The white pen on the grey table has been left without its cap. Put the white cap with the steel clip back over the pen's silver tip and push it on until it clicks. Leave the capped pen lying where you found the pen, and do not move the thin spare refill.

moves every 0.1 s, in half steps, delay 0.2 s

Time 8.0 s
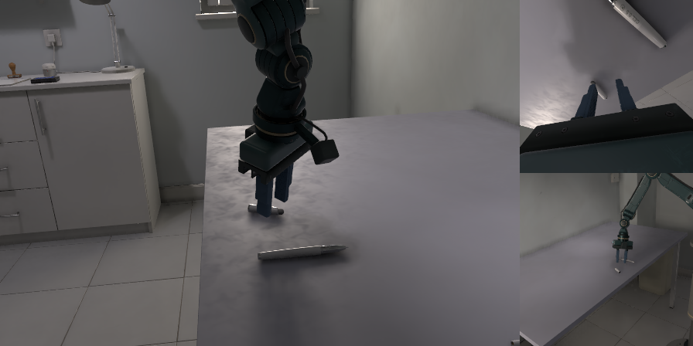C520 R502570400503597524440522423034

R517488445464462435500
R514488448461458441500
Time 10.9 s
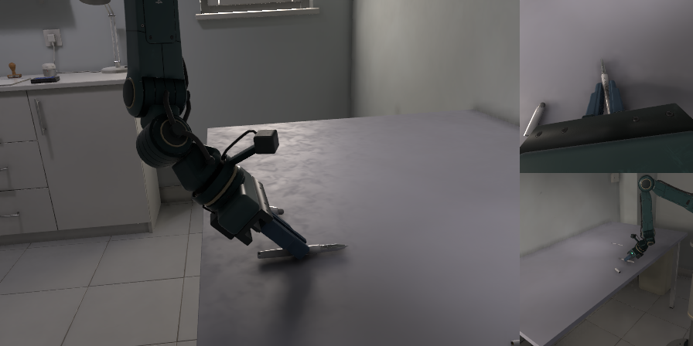C520 R510575381570571507510500401010

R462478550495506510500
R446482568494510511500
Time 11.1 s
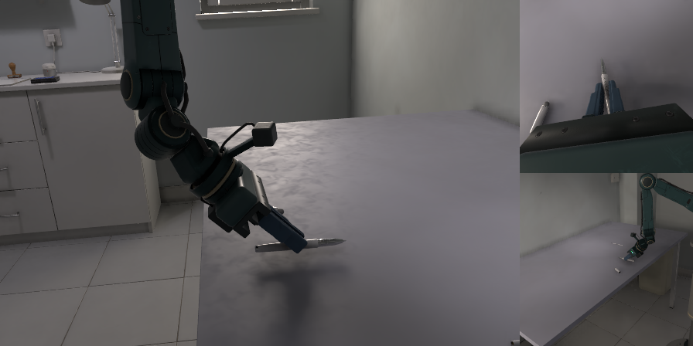C520 R509573384569572506509499400011

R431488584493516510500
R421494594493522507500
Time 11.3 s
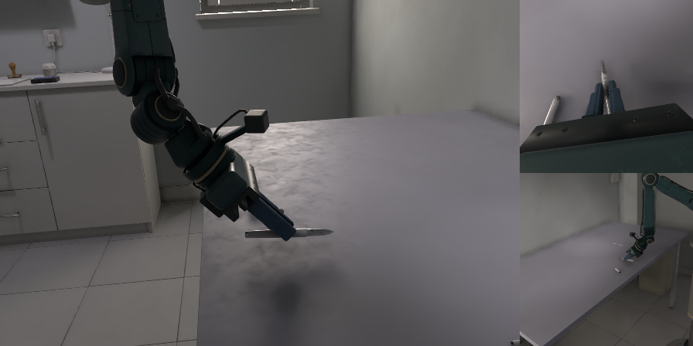C520 R504571390566575502506498400011

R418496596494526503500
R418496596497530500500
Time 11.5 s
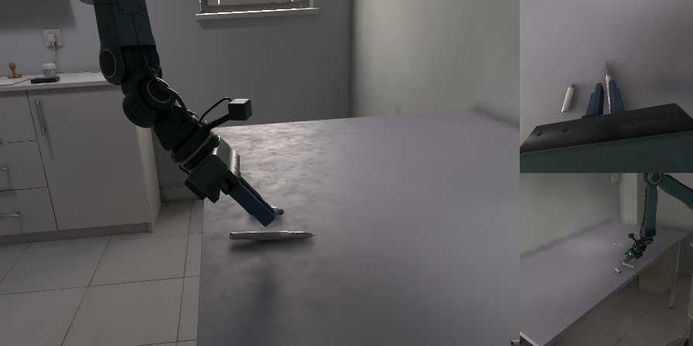C520 R496571399564577496499495400000

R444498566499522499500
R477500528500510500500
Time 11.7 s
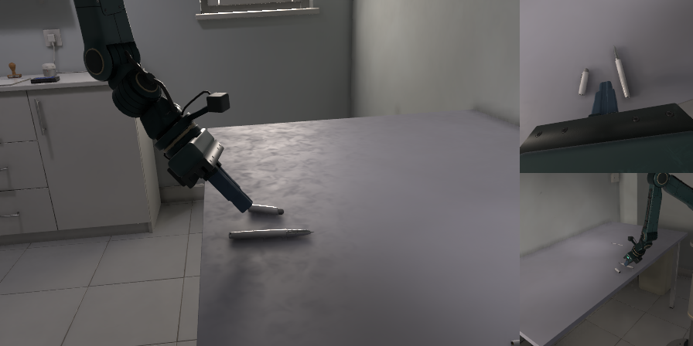C520 R488570409564576488489494401000

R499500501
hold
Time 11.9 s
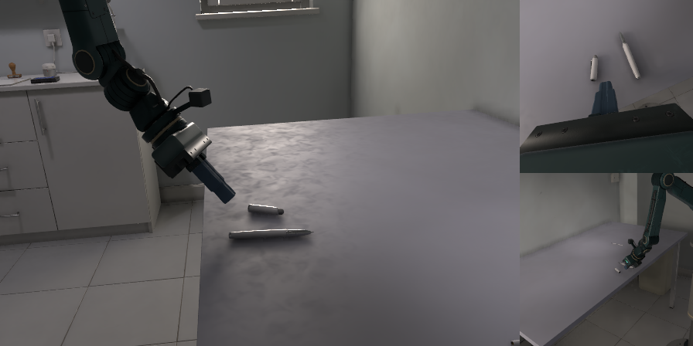C520 R485570413563576485484494401000

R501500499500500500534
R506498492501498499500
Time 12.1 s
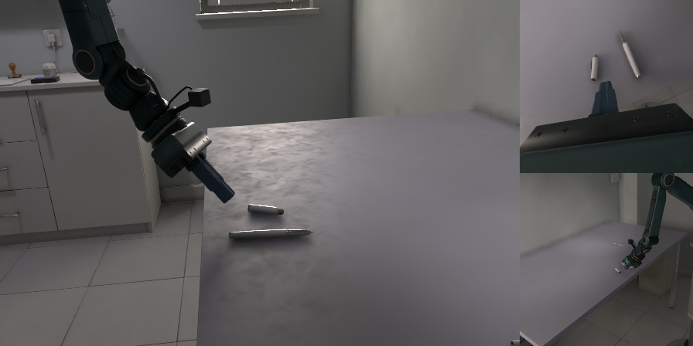C520 R485570412563576486484494401000

R513494482500496497500
R527488464503492494500
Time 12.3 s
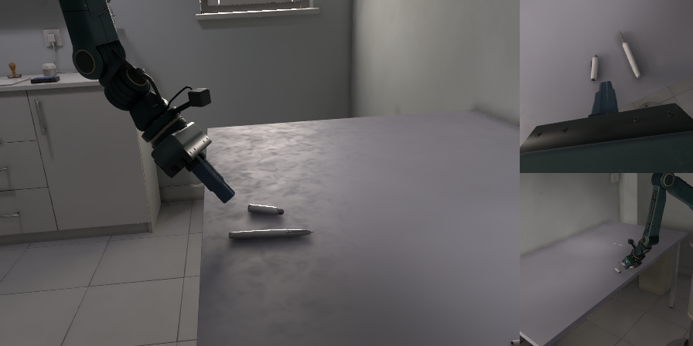C520 R485570412563576486485495401000

R538488450503488492500
R543492438505486490500
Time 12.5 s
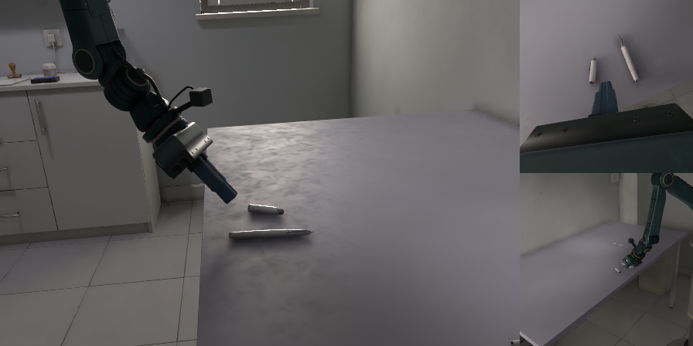C520 R487569409565575488487495401019

R542496439506486492500
R537504449504488493500
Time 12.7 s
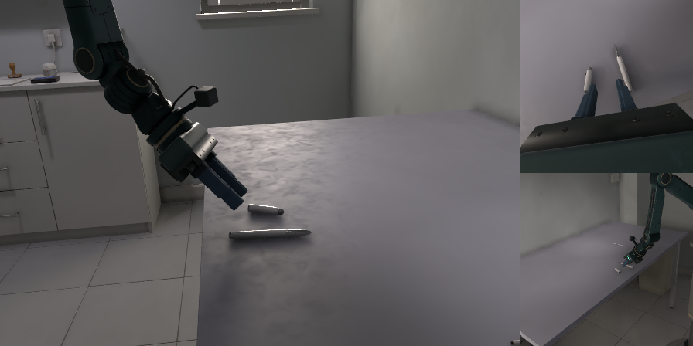C520 R492568403568573492492497400034

R529510464503492494500
R518514481
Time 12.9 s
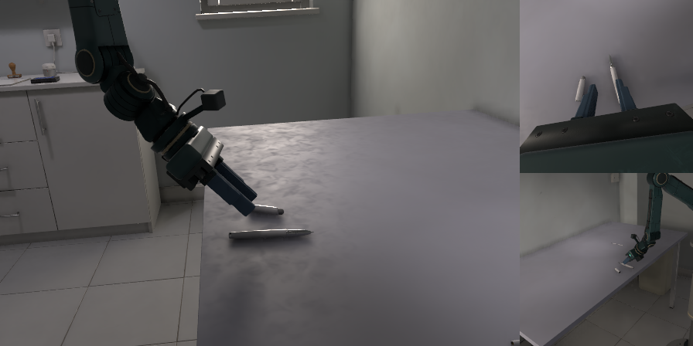C520 R496568398570572497496499400034

R510512493
hold
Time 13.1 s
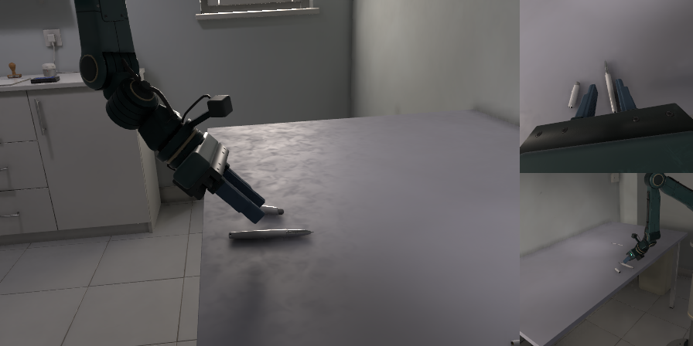C520 R498569395571571498498500400034

hold
hold
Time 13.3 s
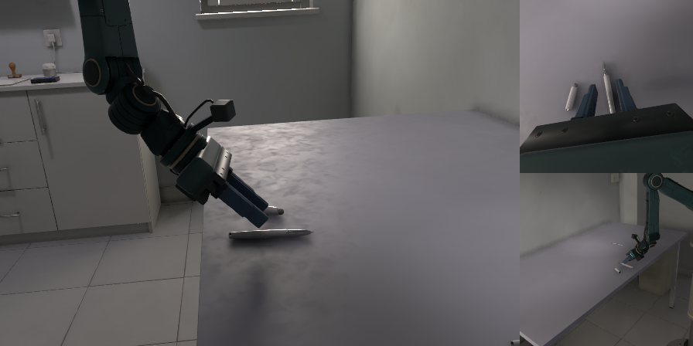C520 R498570395571571498498500400034

R503506500
R506514500
R511524498
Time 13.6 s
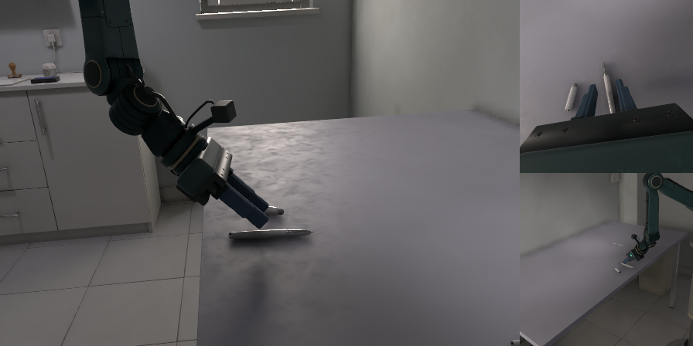C520 R498570395571571498498500400034

R514528498
R513526499
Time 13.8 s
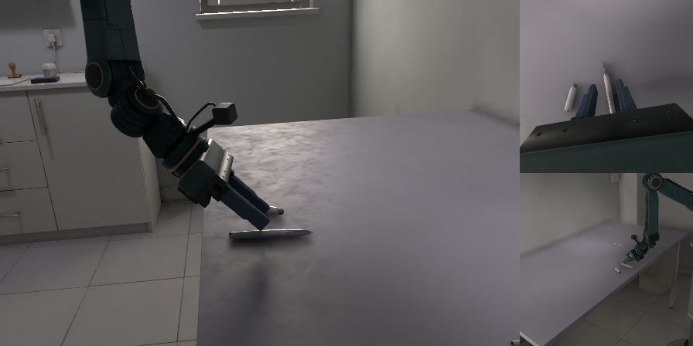C520 R499572395571571498498500400034

R508520500500500500466
hold
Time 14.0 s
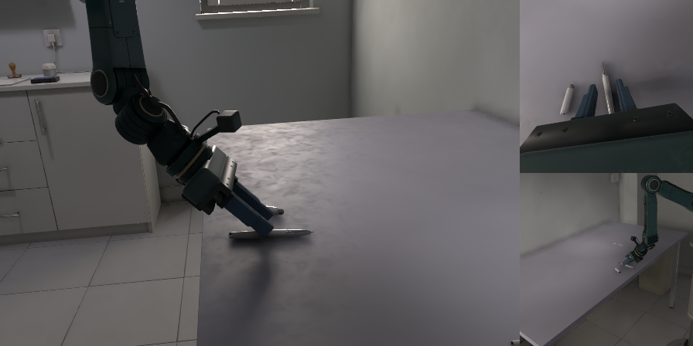C520 R500575395571571498497500400034

hold
hold
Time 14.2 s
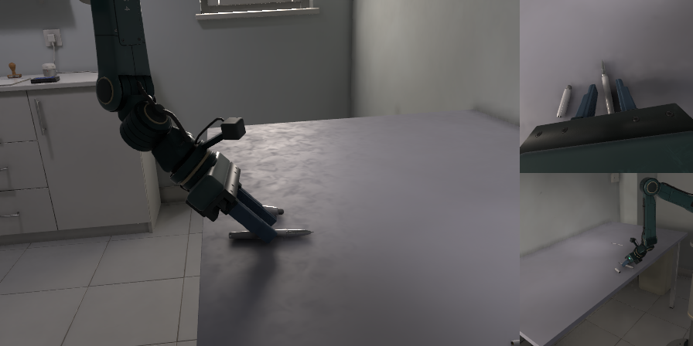C520 R501577395571571498497500400032

hold
hold
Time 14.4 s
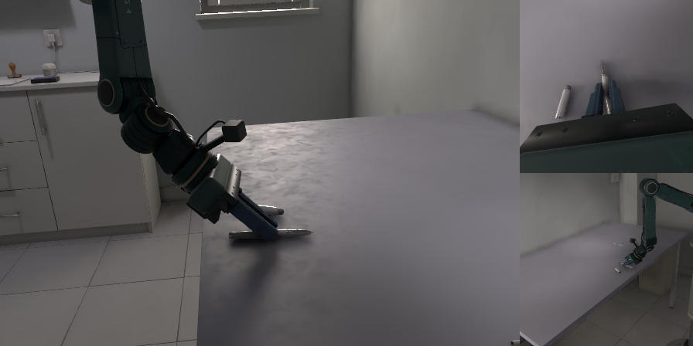C520 R501577395571571498498500400011

hold
R500494500
R499486501
R491478511501502501500
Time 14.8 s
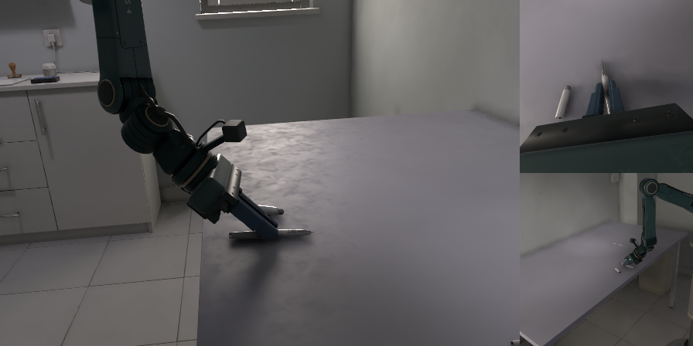C520 R501577395571571498497500400010

R481476523500504503500
R465476541497510503500
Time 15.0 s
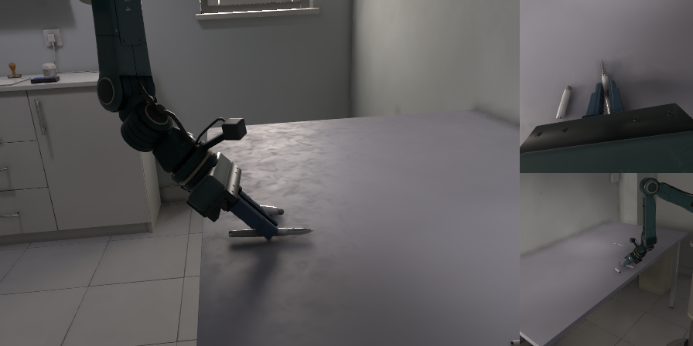C520 R501575395571571498497500400010

R451478559496514504500
R434484576497520503500
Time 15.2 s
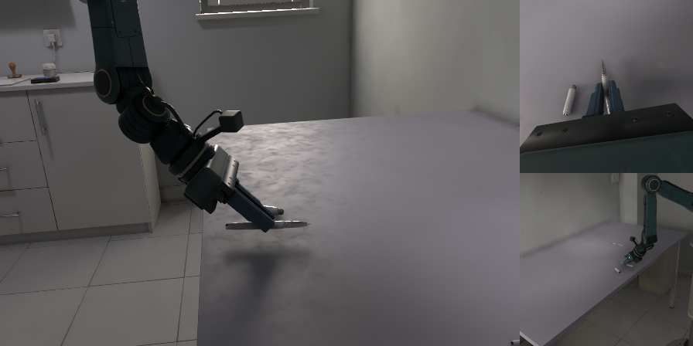C520 R499573398570572497496500400010

R425492584498524504500
R419498587501528501500
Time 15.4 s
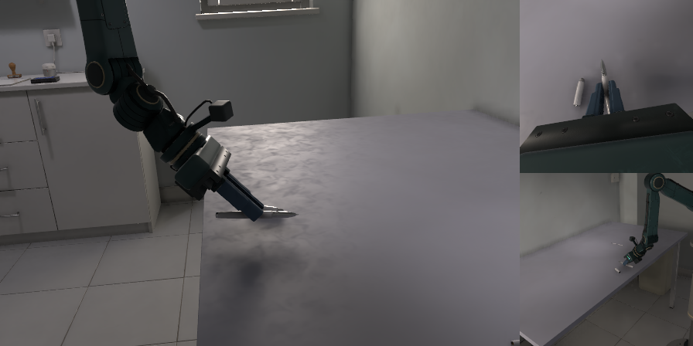C520 R493570404569572492490498401010

R424500580503530503500
R439508563504526502500
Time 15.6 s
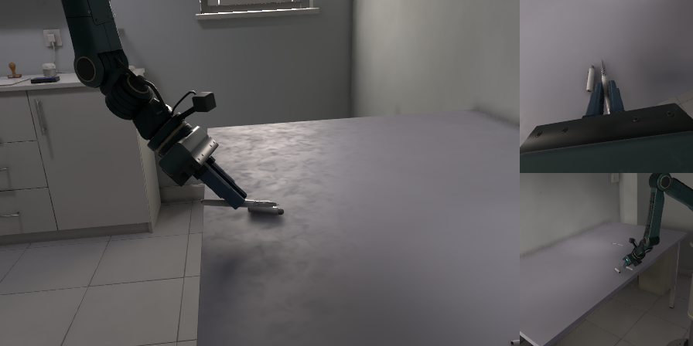C520 R486570413567573485481498402010

R458514545503522500500
R481522523503514500500
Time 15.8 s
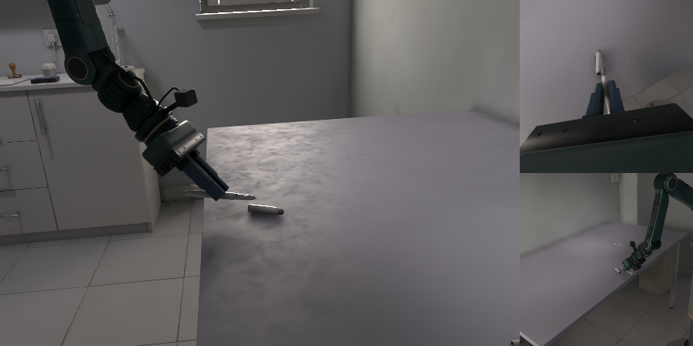C520 R478570420565573480471499404010

R497524508
R506520500
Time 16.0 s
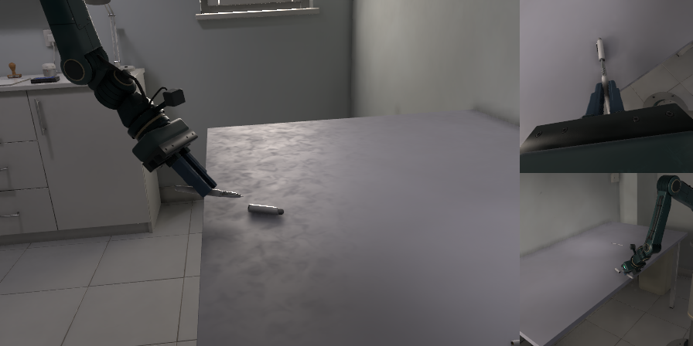C520 R475572424563573476465500406010

R506514500500500500500
hold
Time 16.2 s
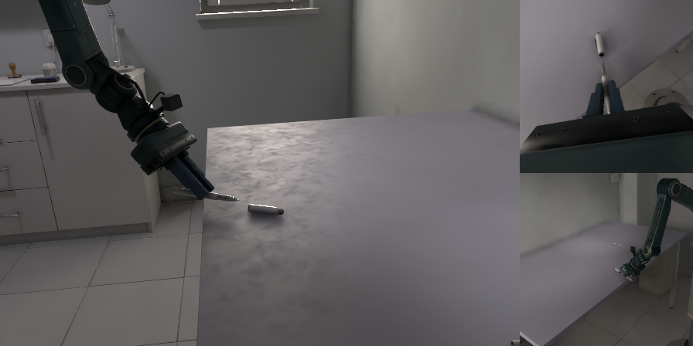C520 R475574425563574475463500407010

hold
hold
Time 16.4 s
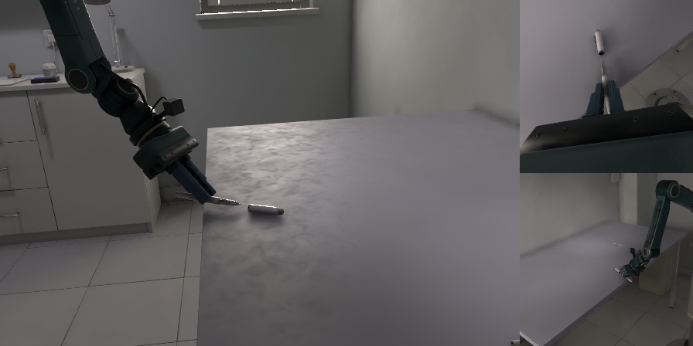C520 R475575425563574475463500407010

R503500497
R509502495
R516502491
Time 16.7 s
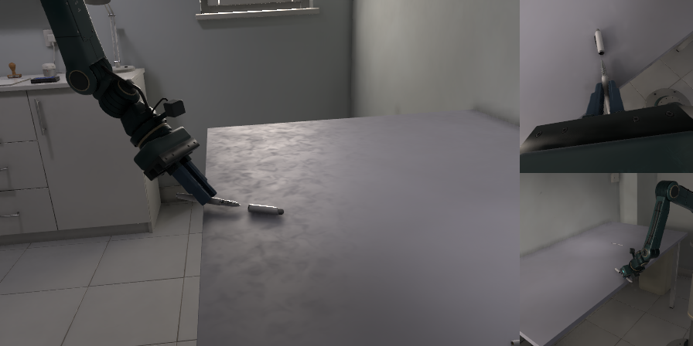C520 R475575425563574475463500407010

R524502488
R532502487
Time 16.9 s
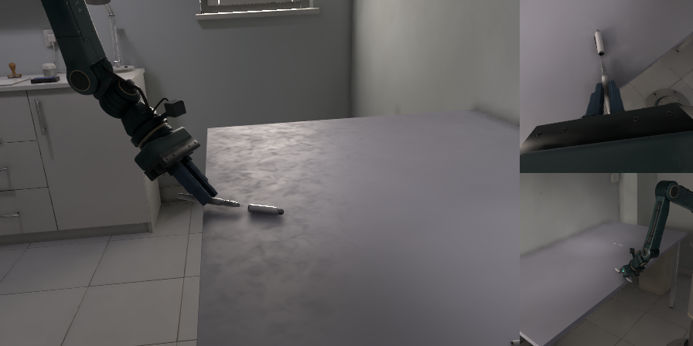C520 R476575424563574475463500407010

R534502487
R536500486
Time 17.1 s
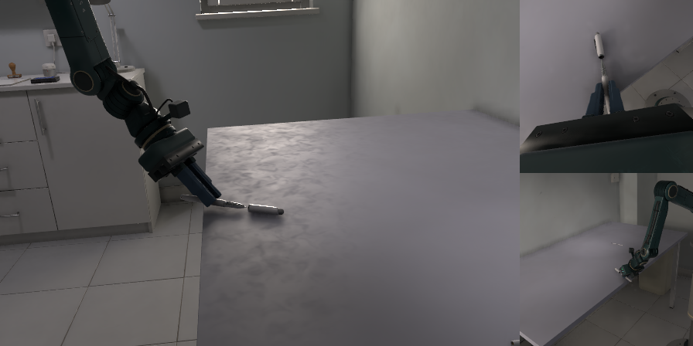C520 R479575423563574475463500407010

R534498487501500501500
R532494487503500509500
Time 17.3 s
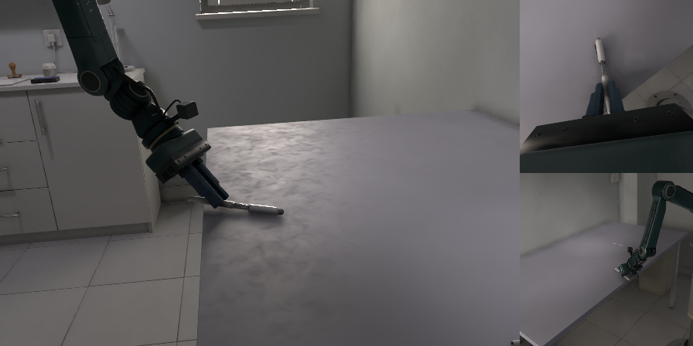C520 R482576422563574475463500407010

R524490491507502516500
R517484495511502526500
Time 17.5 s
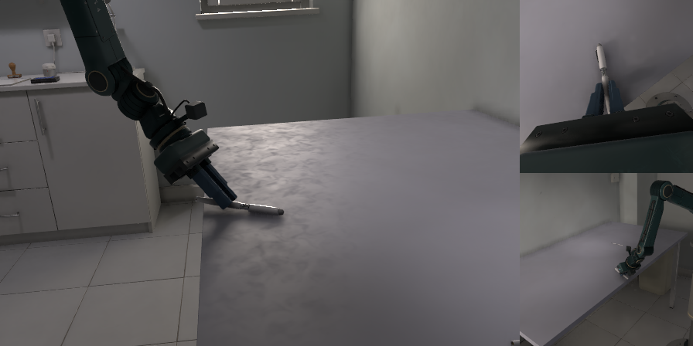C520 R486575420562574476463500407010

R510480499513504534500
R510476502516506537500
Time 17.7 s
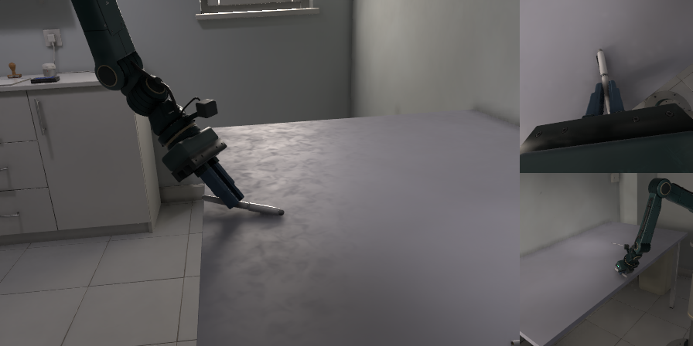C520 R488574419557579477462500407010

R511476503517508539500
R514476500517510539500
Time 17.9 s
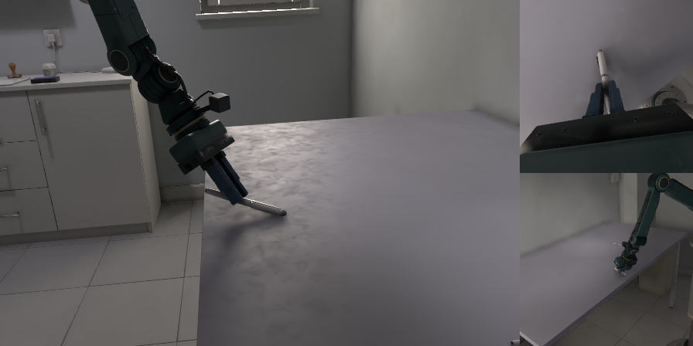C520 R489572419546586480461500408010

R516476499517510539500
R517476501517512536500
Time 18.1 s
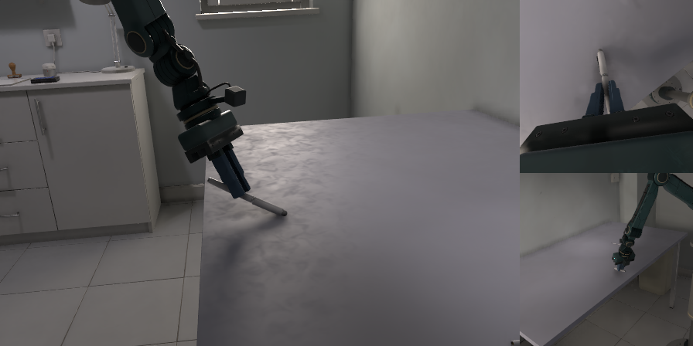C520 R490570419534593484458500409010

R518478499519512535500
R520480498520514536500
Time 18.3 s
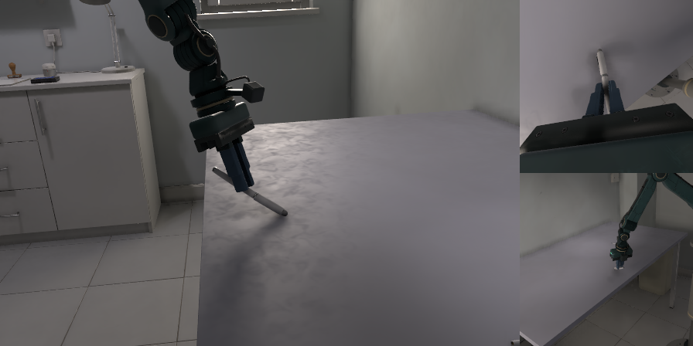C520 R492568419521597489455500411010

R520480495520514536500
R521482494522514535500
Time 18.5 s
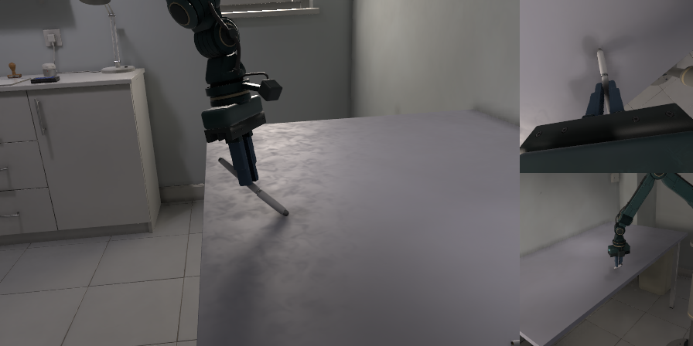C520 R494565419510599495451500413010

R523482492523512533500
R524484491523512533500
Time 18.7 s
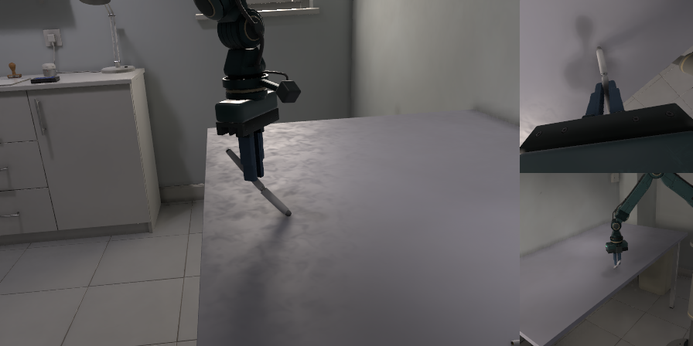C520 R496563419497600502447500415010

R523486489523512533500
R523488489522512532500
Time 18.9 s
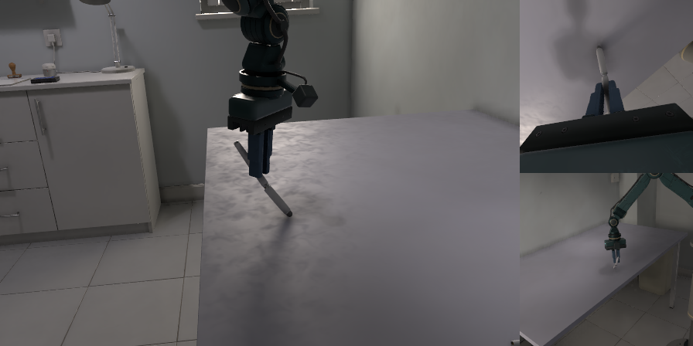C520 R498561418486599510443500417010

R522488488522510529500
R520488486523508528500
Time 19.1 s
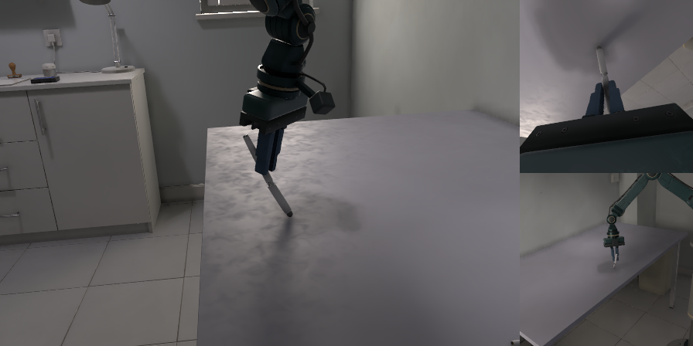C520 R500560417476595518440500420010

R520490486523508528500
R520492486520506525500
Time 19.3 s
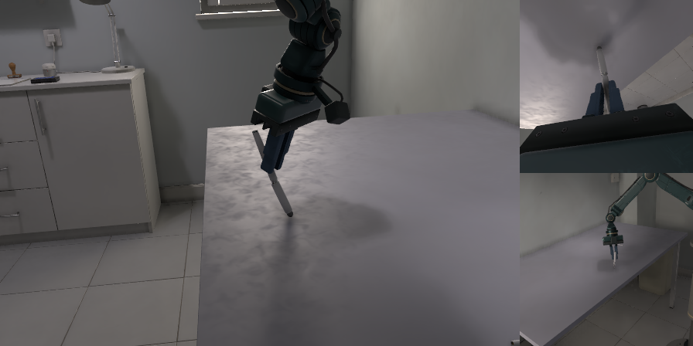C520 R502559416468591526437500422010

R519494485519504523500
R519496485518504522500
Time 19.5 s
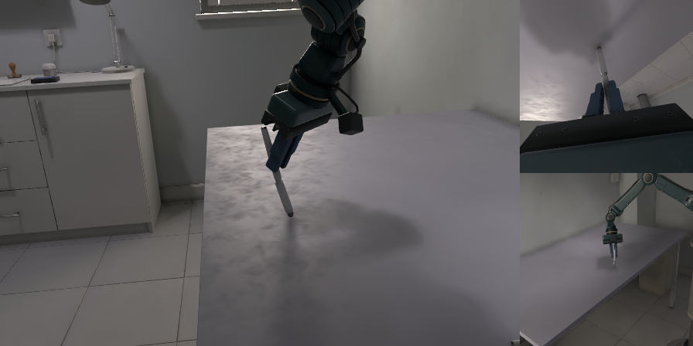C520 R504558414460585534435500424010

R516498485516504520500
R513500488515502516500
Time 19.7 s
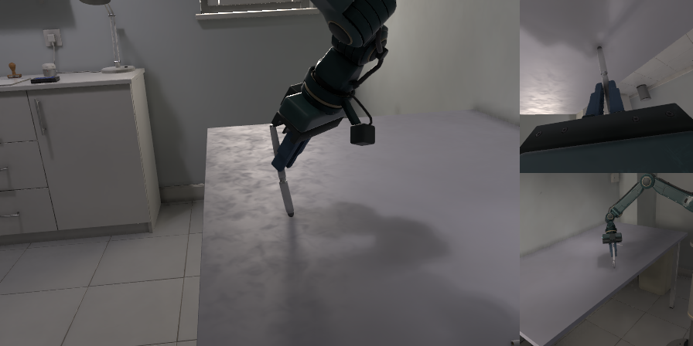C520 R506557413455580539434500424010

R509502489511500512500
R504506493
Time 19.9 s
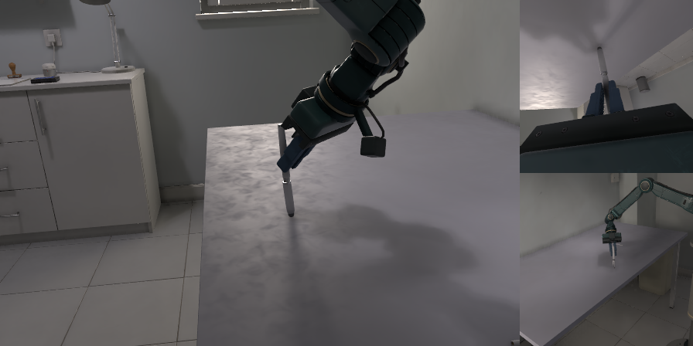C520 R508557411450575544433500425010

R502510496503500503500
R500512500
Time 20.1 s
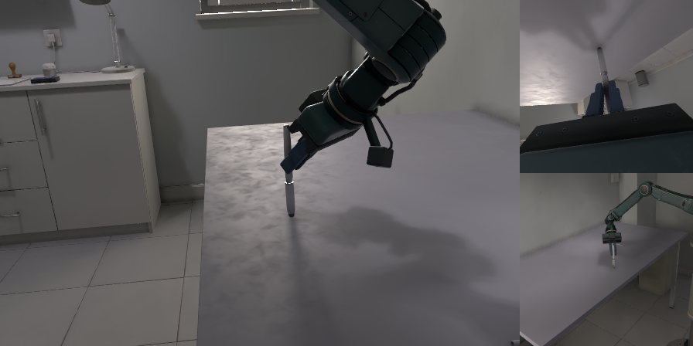C520 R509557410447571547434500425010

R500510500
R499510501
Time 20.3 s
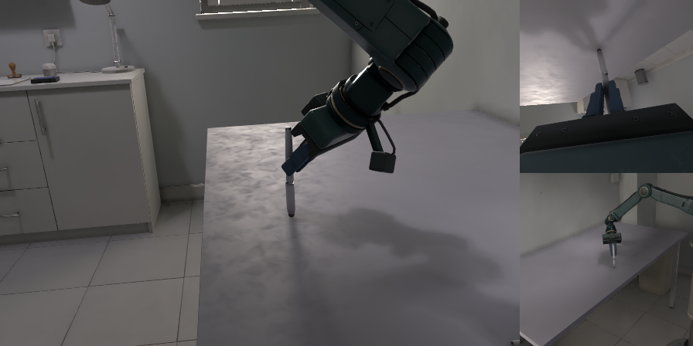C520 R509558410447570547434500425010

hold
R499506501
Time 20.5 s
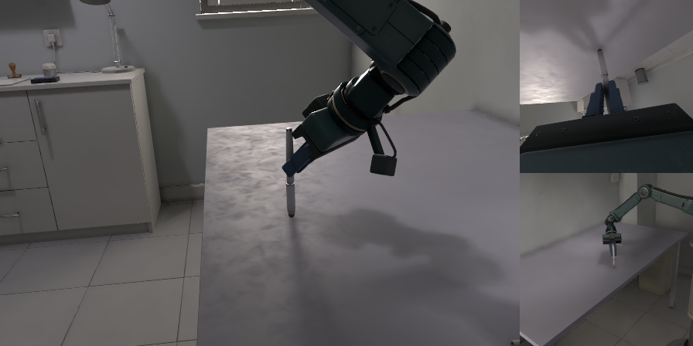C520 R509558410447570548434501425010

R497500500
R497496500
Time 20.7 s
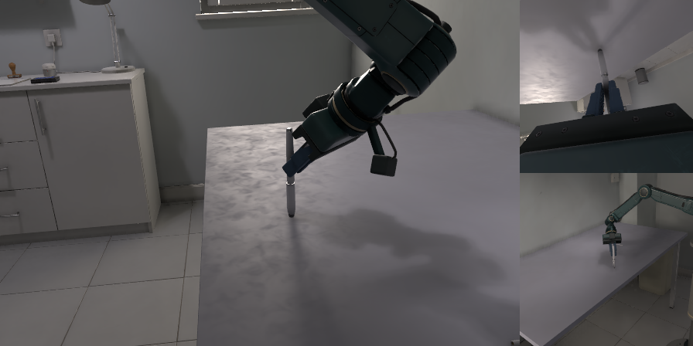C520 R509558410447570548433501425010

R499492501
hold
